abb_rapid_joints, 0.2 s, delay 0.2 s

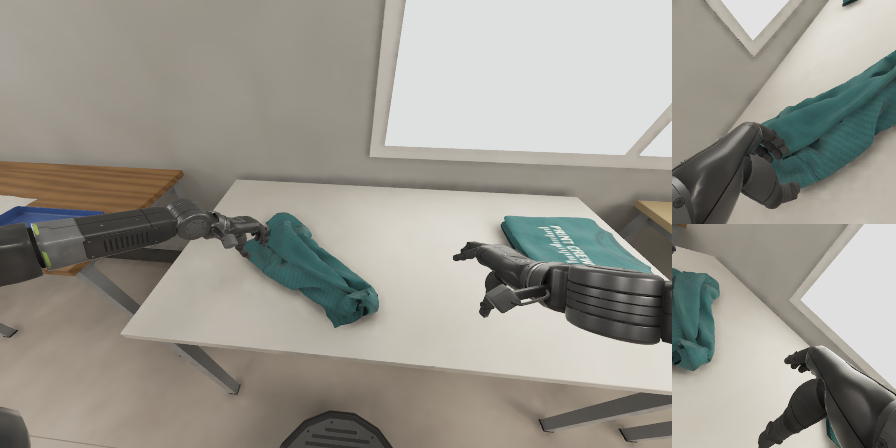R joints -33 110 22 144 38 -49 82, 373 -245 1019, 18 4 -98, 97 17 18, 96, tips 15 -12 123, 21 106 124, 4 106 125, -13 107 122, -28 104 102. L joints 91 62 -111 97 80 -30 10, 516 285 909, 4 -2 -100, -86 50 -4, 41, tips 15 -19 125, 21 -75 126, 4 -75 126, -13 -76 121, -27 -78 110. Torso joints 333. Base. Head 5 42. Camera 82 7 1431, 73 6 -68, 9 -100 0
T_ROB_R: MoveAbsJ [-33.2,109.9,22.0,143.9,37.5,-49.0,82.1], vmax, fine, tool0;
T_ROB_R: g_MoveTo 96.0;
T_ROB_R: Set_thumb [15.0,-12.1,123.1];
T_ROB_R: Set_index [21.1,105.7,124.2];
T_ROB_R: Set_middle [4.0,106.3,125.3];
T_ROB_R: Set_ring [-12.5,106.7,121.6];
T_ROB_R: Set_little [-28.2,104.4,102.2];
T_ROB_L: MoveAbsJ [91.1,61.9,-111.1,97.2,80.4,-30.1,10.2], vmax, fine, tool0;
T_ROB_L: g_MoveTo 41.4;
T_ROB_L: Set_thumb [14.8,-18.8,124.6];
T_ROB_L: Set_index [20.8,-75.1,125.7];
T_ROB_L: Set_middle [4.5,-75.2,125.6];
T_ROB_L: Set_ring [-12.8,-75.7,121.5];
T_ROB_L: Set_little [-27.3,-77.6,109.5];
Set_torso [333.3];
Set_base [0.0,0.0,0.0];
Set_head [4.9,42.0];

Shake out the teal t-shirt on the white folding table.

T_ROB_R: MoveAbsJ [-33.1,109.9,22.0,143.9,37.6,-49.0,82.0], vmax, fine, tool0;
T_ROB_L: MoveAbsJ [82.0,56.5,-111.5,91.7,73.4,-22.8,14.5], vmax, fine, tool0;
T_ROB_L: g_MoveTo 41.6;
T_ROB_L: Set_thumb [14.9,-18.3,124.6];
T_ROB_L: Set_index [20.8,-75.1,125.8];
T_ROB_L: Set_middle [4.4,-75.1,125.7];
T_ROB_L: Set_ring [-12.8,-75.5,121.4];
T_ROB_L: Set_little [-27.2,-77.5,109.5];
Set_base [0.1,-0.1,0.0];
Set_head [4.9,41.8];
